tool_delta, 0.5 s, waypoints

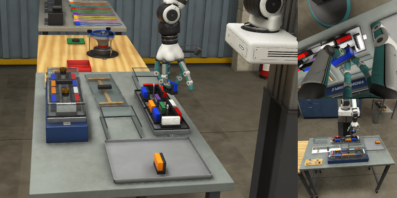R 110 565 1706, 10 99 -3, -90 8 -43, 23, tips 0 -20 146, 89 -29 145, 11 16 146, -11 16 146, -90 -29 145. Base. Camera 1583, 2 35 94, 100 -5 0

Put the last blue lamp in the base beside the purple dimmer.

R371451541505501526485t500516491i501500499m495485492r505487493l500500500
